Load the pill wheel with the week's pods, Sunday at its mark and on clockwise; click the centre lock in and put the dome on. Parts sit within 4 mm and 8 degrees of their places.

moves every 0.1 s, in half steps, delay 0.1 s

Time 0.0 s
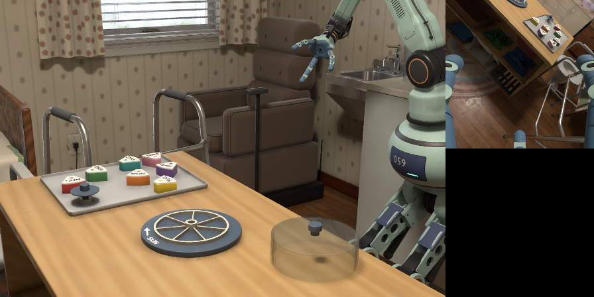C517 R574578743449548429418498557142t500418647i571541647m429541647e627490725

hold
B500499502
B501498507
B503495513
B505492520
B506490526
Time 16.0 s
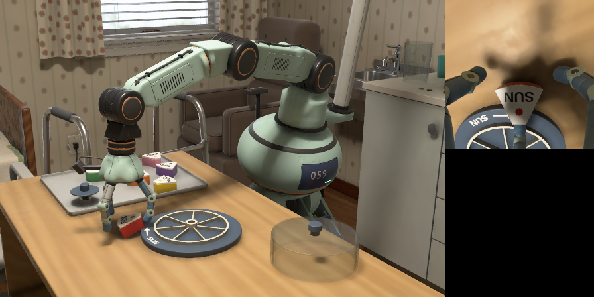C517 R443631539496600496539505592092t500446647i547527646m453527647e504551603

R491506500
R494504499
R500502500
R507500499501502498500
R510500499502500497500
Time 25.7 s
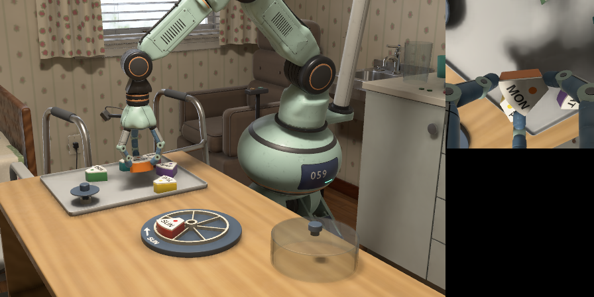C517 R444619607500600500558500581060t500463646i535520647m468518646e510505631

R516492454500416500500
R516492454500414500500
R516494451500414500500
R516496451500414500500
R517496452500414500500
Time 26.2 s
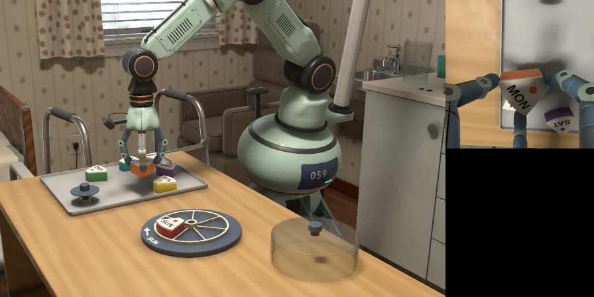C517 R449617593500600500482500598060t500463646i536520647m469519646e514506626

R515496453500416500500
R516498451500414500500
R516498451500414500500
R517498452500414500500
R516498454498414499500
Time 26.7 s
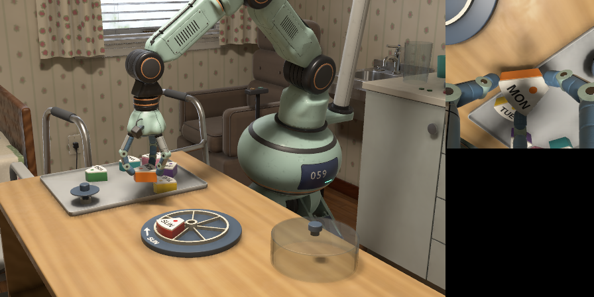C517 R453616580500600501415500553060t500463646i536520647m469519646e516509620

R516498454498414499500
R516500451500414500500
R516500451500416500500
R517500452500414500500
R515500453499414502500
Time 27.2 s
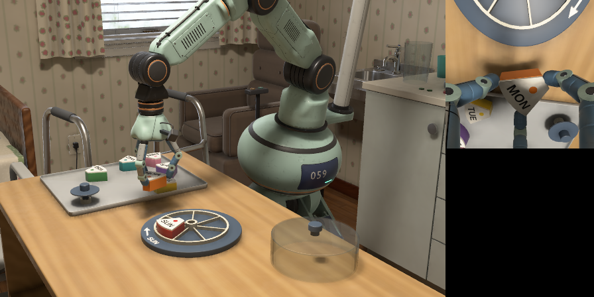C517 R459616566501600500406501466060t500463646i536520647m469519646e518513614

R515502453499416502500
R517504452500416500500i490495497
R517504452500412500500
R515502453500414500500
R516506454500418500500
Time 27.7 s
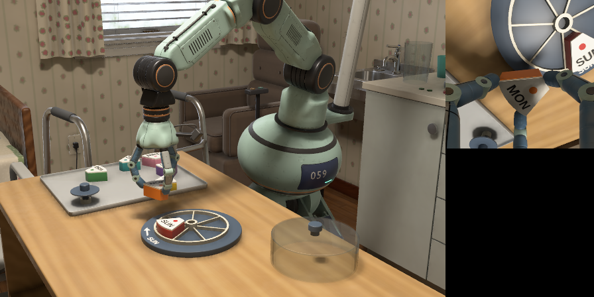C517 R463617553500600500461500408060t500464646i536520646m469519646e520519608

R515508453499422502500
R515510456499430502500
R511512467500446500500
R506514481500462500500
R502508492500480500500
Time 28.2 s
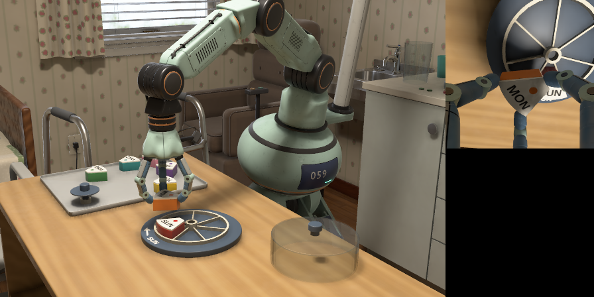C517 R467619543500600500520500402060t500464646i536520646m469519646e520525604

hold
hold
R501504503500504500500
R503510504500508500500
R503520504
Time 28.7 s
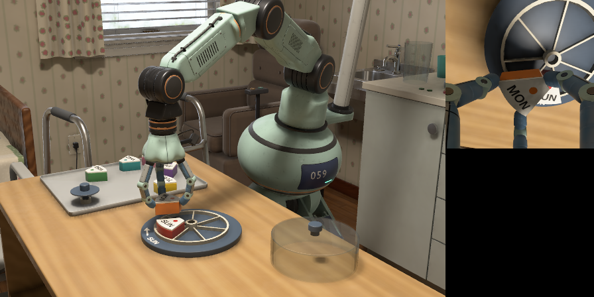C517 R467620542500600500527500404060t500464646i536520646m469519646e520526603

R502532501
R500532500
R500526500
R500520500
R500516500
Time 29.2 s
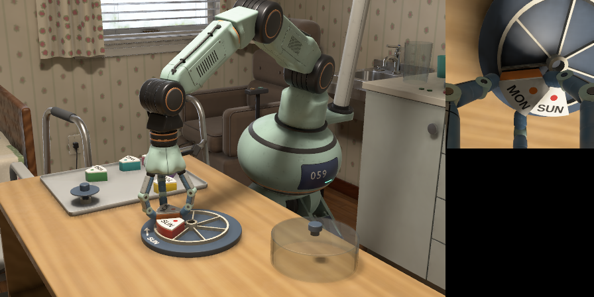C517 R467628542500600500525500403060t500464646i536520646m469519646e519529602

R500508500
hold
hold
Rt500502500i493495499m503500500
R500498500t500501500i498498500m501500500
Rt500499500i501501500m499501500
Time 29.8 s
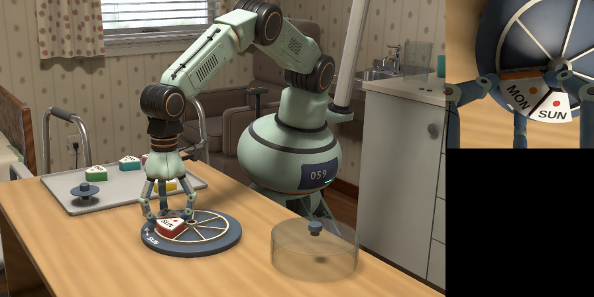C517 R467629542500600500525500403061t500463646i536520647m468519646e519529601

R500498500t500497500i503502500m497502500
R500494500t500495500i504502500m495503500
R500484500t500483500i513508500m486508500
R500470500t500485500i509506500
R500458504i505503500m491505500
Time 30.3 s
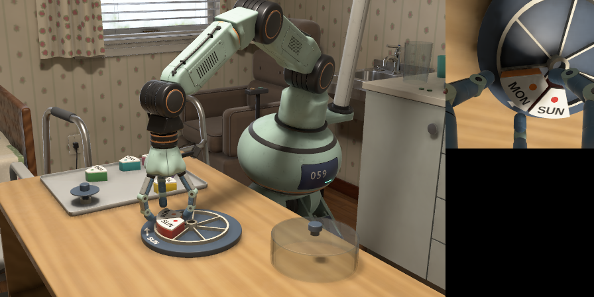C517 R467625542500600500525500403087t500449647i547527647m457525647e520527602

R499464527492500507500t500497500
R497476555482502515500
R498486581471504523500m499500500
R497496599466504529500
R496500610473506528500
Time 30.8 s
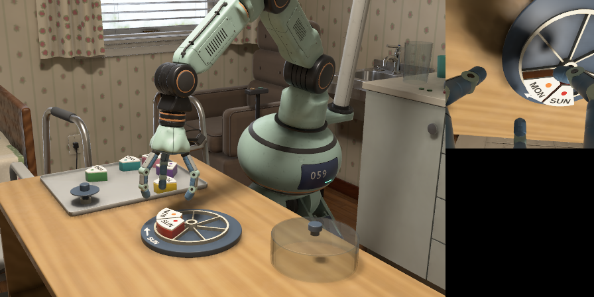C517 R466620558484597480524484404092t500446647i547527647m454527646e528505616

R494504609483506522500
R492508604495506513500
R493512606503508506500
R492514604512506495500
R492516596518506485500
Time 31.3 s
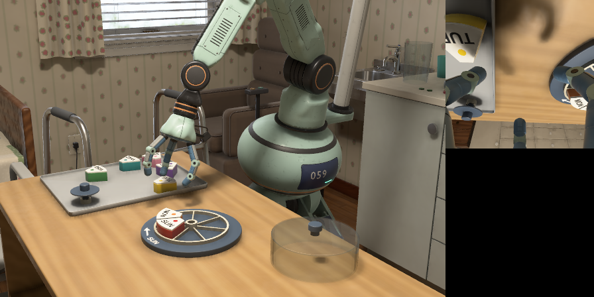C517 R464621587473593476520482404092t500446647i547527647m454527646e530496627

R491520582525506472500
R492522564528504466500
R491522545527504467500
R494518524521502475500
R497510510512502486500
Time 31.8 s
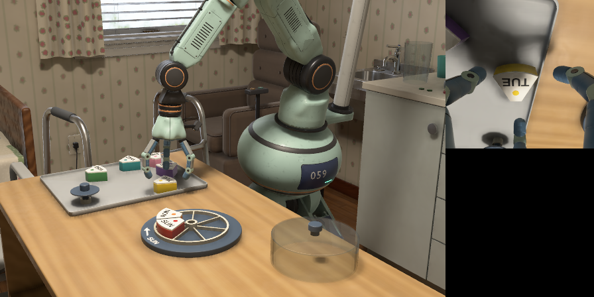C517 R462626602496600496514497401092t500446647i547527647m454527646e521500629

hold
hold
hold
R500520500t500506500i495498500m505497500
R497534501t500512500i490495500m511494500
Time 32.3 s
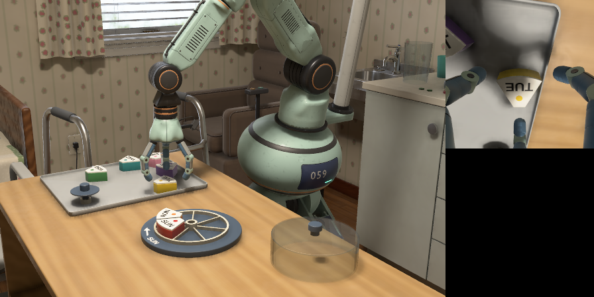C517 R462629603500600500513500401090t500447647i546526647m454527646e518503627

R497524501t500512500i490494500
Rt500512500i490494500m510494500
Rt500512500i489494500m510494500
Rt500512500i489494500m510494500
Rt500501499i498499499m502499499
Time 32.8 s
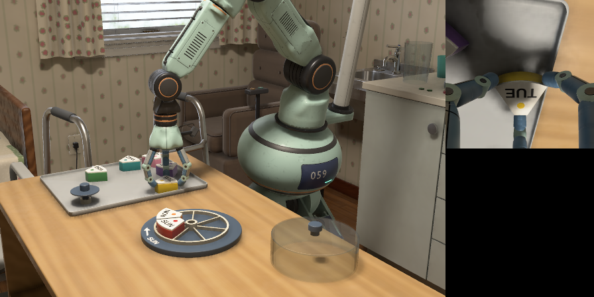C517 R462632603500600500514500401061t500464647i533519648m465521647e516504626

Rt500503498i495498498m507495498
R500492500t500504498i494497497m510493497
R500482500i494498498m509494498
R500466500
R502456497501498498500i494500499m508495498
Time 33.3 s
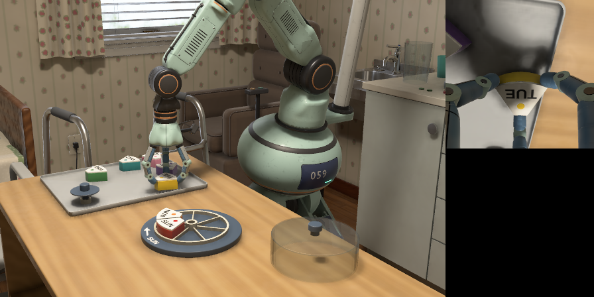C517 R462629603500600500513500401060t500463646i533518646m465520647e517503627

R506454478501488498500
R511462456500476500500
R517472434500462500500
R521482422500452500500
R521488418500444500500
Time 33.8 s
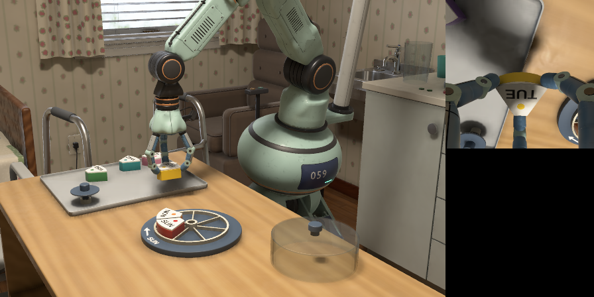C517 R465619592500600500535500406060t500463646i532519646m465520647e523500626

R523490414500438500500
R523494414500436500500
R522496416500436500500
R520500415500434500500
R522502416498436499500
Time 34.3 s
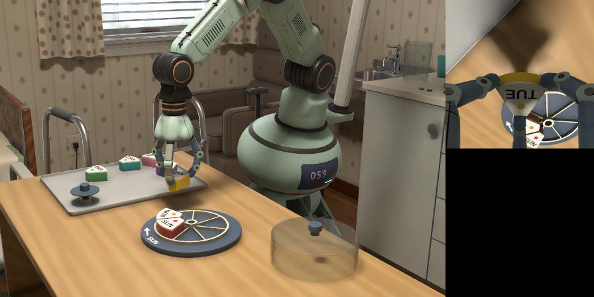C517 R472617567500600501585501448060t500463646i532519646m465520647e526507615

R520506424498440499500
R516510438499448502500
R511512456499460502500
R505514475498472499500
R501508489498484499500
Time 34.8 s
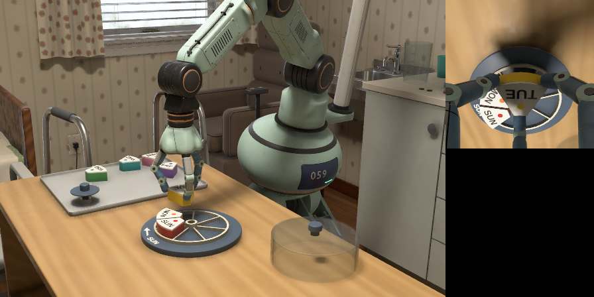C517 R475619552500600500599500490060t500463646i532519646m465520647e527514608

Ri495500499
hold
R500500500
R498502499
R499512497498498499500
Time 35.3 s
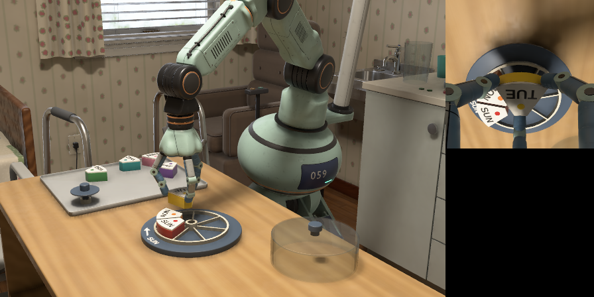C517 R475620552500600500600500491061t500464646i532519646m465520647e527514608

R497524496
R497530498
R498528499
R500522500
R500516500
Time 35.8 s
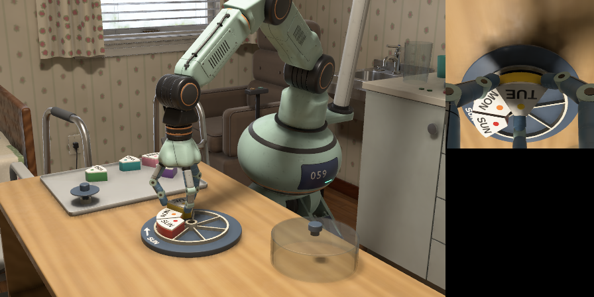C517 R475627551501600499600499492061t500464646i532519646m465520647e525518606

R500514500
R500512500
R500508500
hold
hold
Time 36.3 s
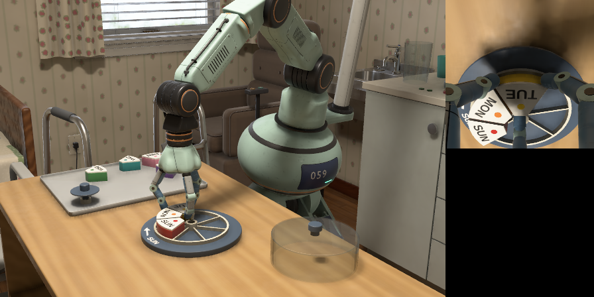C517 R475629551501600499600499492061t500464646i533519646m465520647e524519605

R500498500t500503499i496500499m506496498
Rt500501500i499500500m502499500
Rt500499500i501501500m499500500
R500498500t500497500i503502500m498501500
R500492500t500495500i505503500m496502500
R500484500t500483500i513507500m487508500
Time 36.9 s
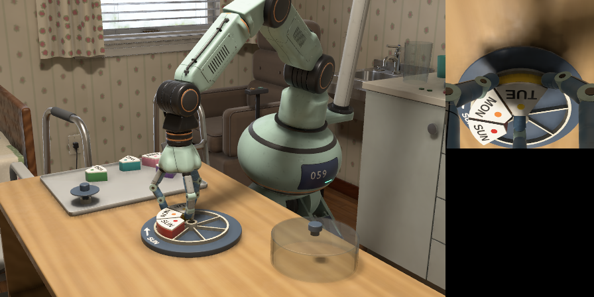C517 R475629551501600499600499492064t500462646i534520646m463521647e524519605

R500470500t500485500m490506500
R498460503497500501500m494504500
R483464522493506505500t500497500
R466478545488514509500
R449488566480524516500
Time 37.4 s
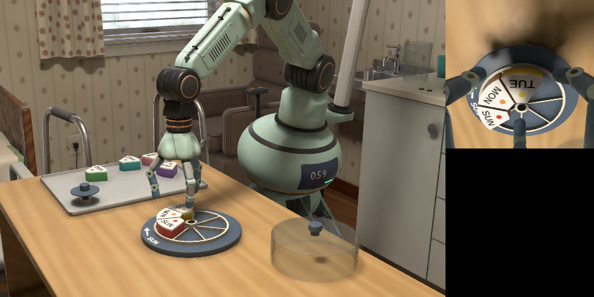C517 R472621554498600495599502489092t500446647i546527646m453527647e526511611

R439494576474532522500
R436496581470536525500
R434498585470540525500
R433502586475542520500
R433504584478542515500
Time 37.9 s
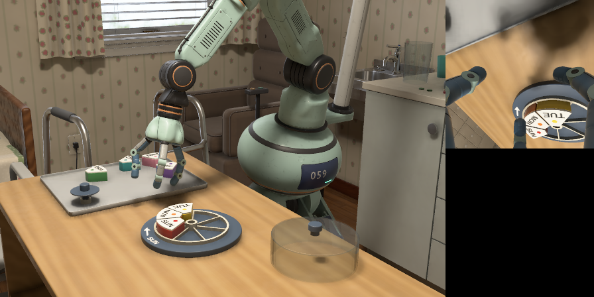C517 R457619572476594476591513460092t500446647i546527646m453527647e526502622

R433504584484540507500
R434506582491540500500
R432506581493540496500
R433506579494540494500
R433508579496540486500
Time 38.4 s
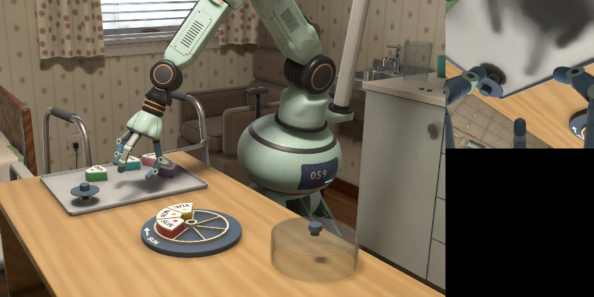C517 R436620597462589477565508425092t500446647i546527646m453527647e515502632

R432510577501540478500
R431512578506540469500
R433512575509540464500
R441514565510538462500
R452516553512534463500
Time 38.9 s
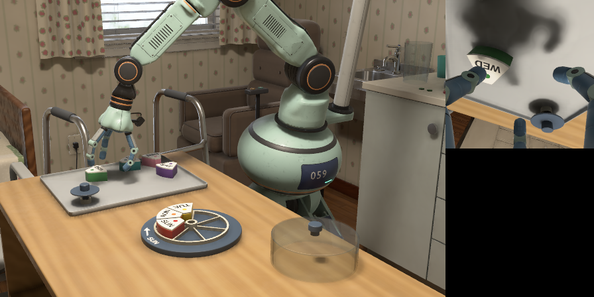C517 R417624618481598492533499406092t500446647i546527646m453527647e497514639

R469516535509528471500
R482514520506520481500
R492508509503510490500
hold
R501502498
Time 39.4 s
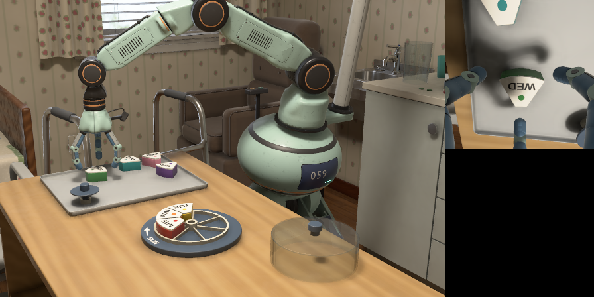C517 R412627625500600500515500401092t500446647i546527646m453527647e488525641

hold
hold
hold
R501518498500502500500t500512500i489494501m510494500
R502534497500504500500
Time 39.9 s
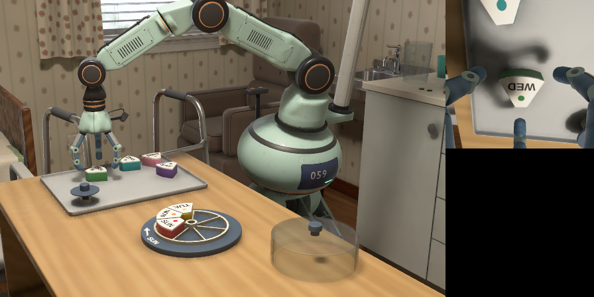C517 R412627625500600500515500401092t500446647i546527646m453527647e488525641

R502526497t500512500i490494500m510494500
R501508498t500512500i489494500m510494500
R500500500t500512500i489494500m511494500
Rt500512500i489494500m508495500
Rt500502499i497498498m505496498
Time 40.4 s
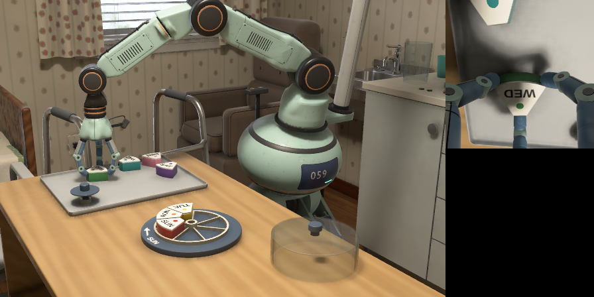C517 R412632625500600500513500401060t500464647i533519648m465521648e487527640

R500500500t500503498i494497497m509494497
R500494500i494498497
R500482500i494500498
R500466500
R504454497
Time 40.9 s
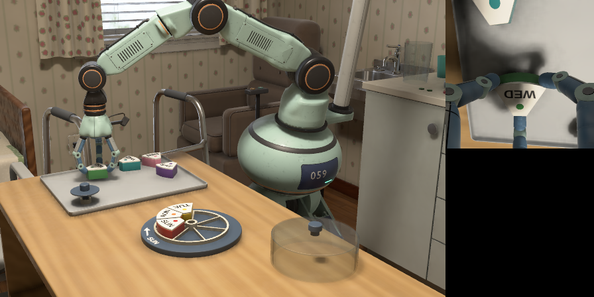C517 R412629625500600500513500401059t500464647i532517646m465521647e487526641

R516454484500498500500
R536466465500494500500
R555474446500492500500t500504499i494501500m508494498
R570480432500490500500
R579484420500488500500
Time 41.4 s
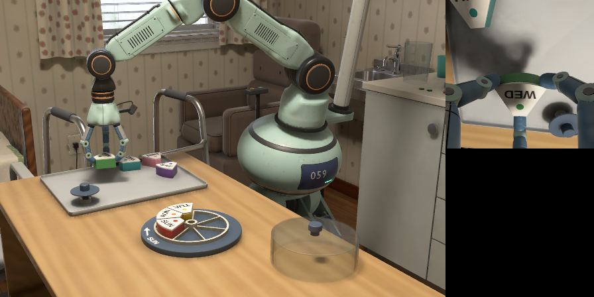C517 R424619614499600500519500402060t500464647i531518647m464521647e498515636

R584488416501486498500
R586490415499486497500
R589492415499486497500
R587494414500486500500
R588496412500484500500
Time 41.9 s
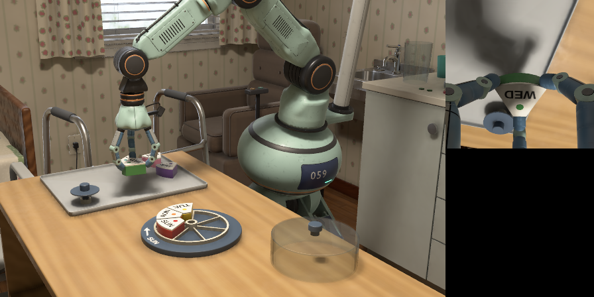C517 R445616593500600500530501405060t500464646i531518647m464520647e510509627

R589498415499484497500
R585500417499486497500
R586502415498486499500
R586502415498486499500
R581504421498486499500
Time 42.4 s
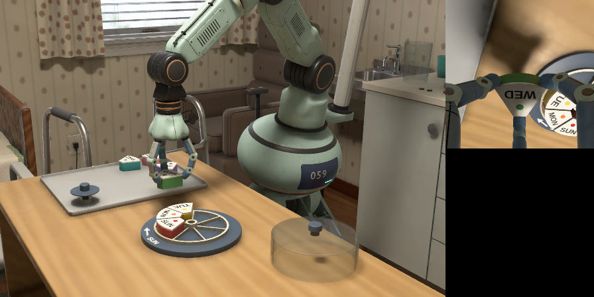C517 R469616570499600500543501410060t500464646i531518647m464520647e524506617

R572506428500486500500
R562508438500488500500
R550512452499490497500
R534512468499490497500
R518512480498492499500
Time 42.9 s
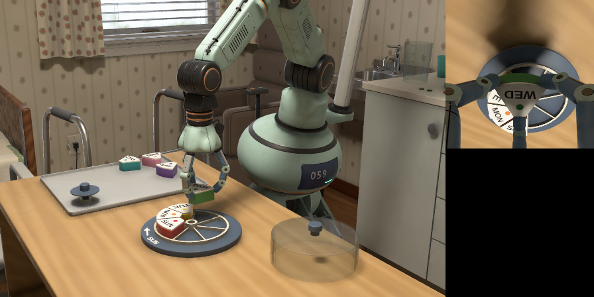C517 R487619553500600501554501416060t500464646i531518647m464520647e533508610

R508508491
R504502497
hold
hold
R498512499500498500500
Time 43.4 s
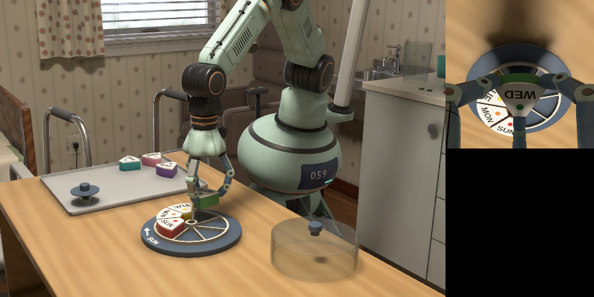C517 R489620552500600500556500417060t500464646i531518647m464520647e534509608

R498526499499496502500
R498530499
R500528500
R500522500
R500518500
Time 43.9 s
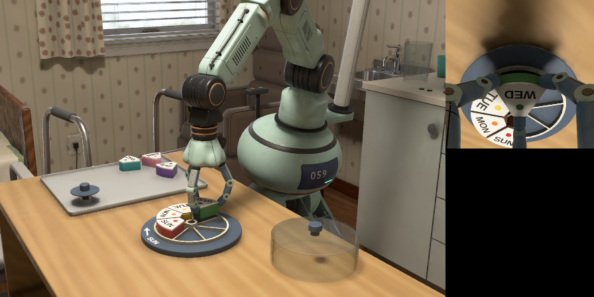C517 R488627551499600500557500418060t500464646i531518647m464520647e533512606

R500514500
R500512500
hold
Rt500503499m510495497
hold
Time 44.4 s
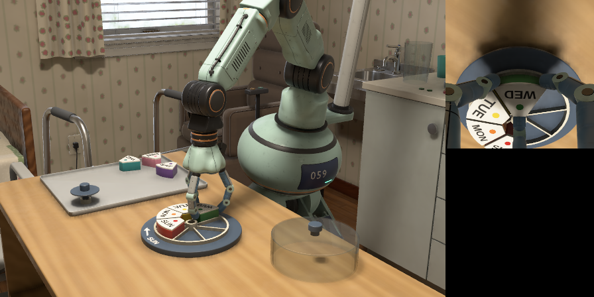C517 R488629551499600500557500418060t500464646i531518647m464520647e532514605

hold
Rt500502499i497500499m505497499
R500498500t500500501i499500500m500500501
Rt500498500i502501500m498501500
R500498500t500496500i504502500m497502500
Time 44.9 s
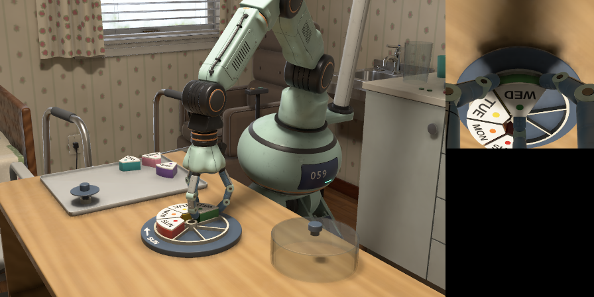C517 R488629551499600500557500418061t500463647i531518647m463521647e532513605

R500494500t500488500i511507500m492505500
R500484500t500484500i515509500m487507500
R499470502i512507500m492505500
R495460504m497502500
R479466518496502503500m501500499
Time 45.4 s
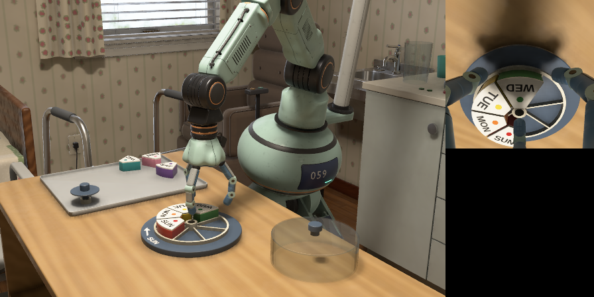C517 R488624552499600499557500418092t500447647i546527647m452528647e533512607

R459478537492504507500
R440488554484506512500
R426492566479506518500
R421496575477508521500
R422500582477510524500
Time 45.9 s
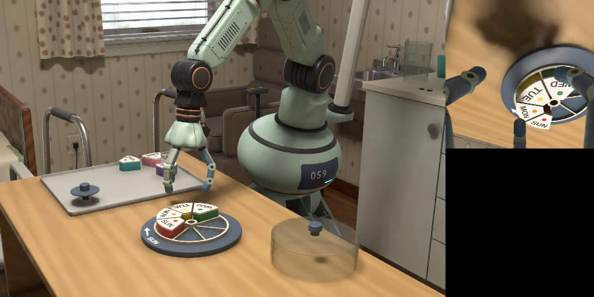C517 R473619564489598486554494416092t500446646i547527647m453527646e531503616

R424502586481510526500
R427502590486510524500
R430502592495512518500
R435504596500512512500
R443506599503510506500
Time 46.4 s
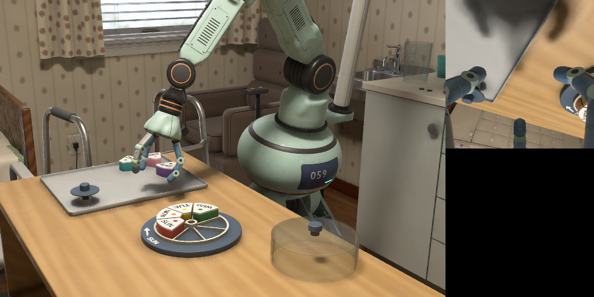C517 R450620590467591476546493411093t500446646i547527647m453527646e524498629

R447506603506512506500
R455508605508512502500
R459508606508510498500
R463510608510510490500
R467510608515510481500
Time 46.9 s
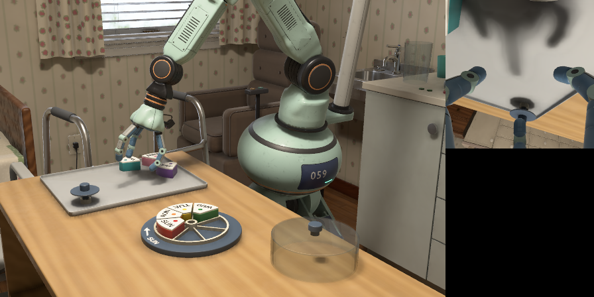C517 R438621616466592483538497407093t500446646i547527647m453527646e517497637

R472512603515510474500
R474514600515512469500
R479514587513510468500
R482514568509508471500
R489514544508506477500
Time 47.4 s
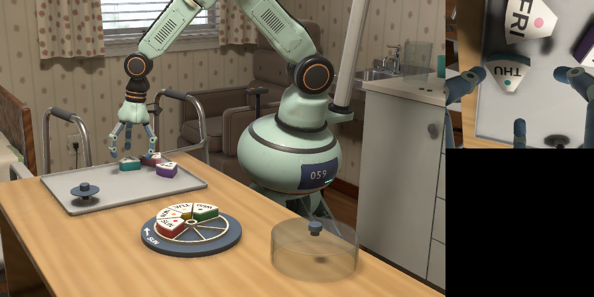C517 R432625644493600497528500404093t500446646i547527647m453527646e501505649

R493514526506504485500
R496508511502502492500
hold
hold
R501500498
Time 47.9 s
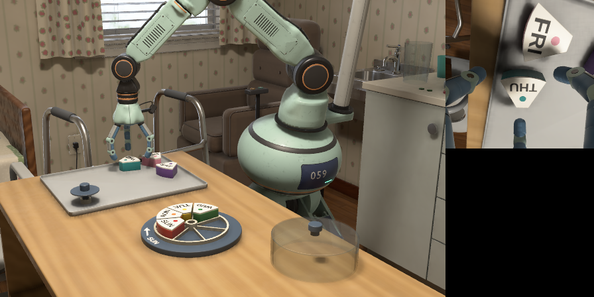C517 R431627648500600500527500404093t500446646i547527647m453527646e497508650

R501502498t500506500i495497500m505497500
R502518497500502500500t500512500i490494500m511494500
R504530493500504500500t500512500i490494500m511494500
R503524495t500512500i490494500m510494500
Rt500512500i490494500m510494500
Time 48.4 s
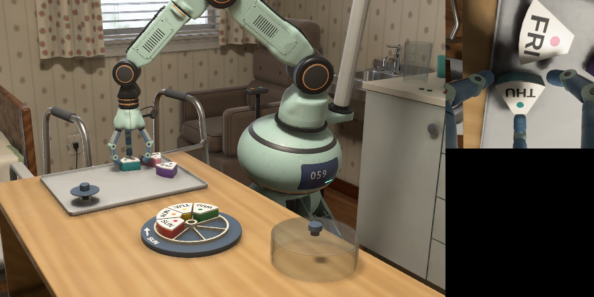C517 R431631647500600500525500403071t500457647i538522647m463522646e496510649

Rt500512500i489494500m510494500
Rt500501500i498499500m502499500
Rt500502498i495498498m507495498
R500498500t500503498i494497497m509494497
R500492500i494498498
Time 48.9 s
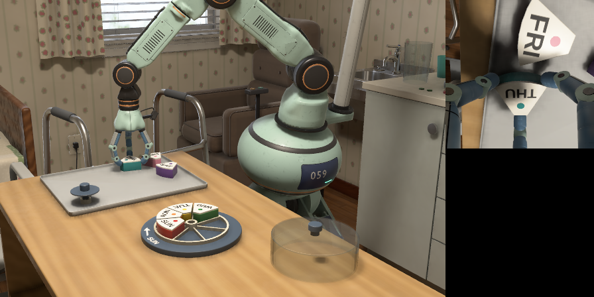C517 R431631647500600500525500403061t500463646i533518647m465520647e496510649

R500482500t500505499i494499499m507495498
R500466500i494500499
R504454497
R513458480500502500500
R526468457500506500500
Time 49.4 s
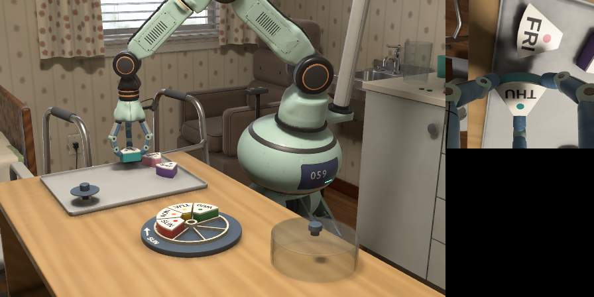C517 R432623646500600500525500403061t500463646i533519646m465520647e499506650

R538476432500508500500
R550482415500510500500
R556486408501512498500
R557488406499514497500
R555492405498514499500
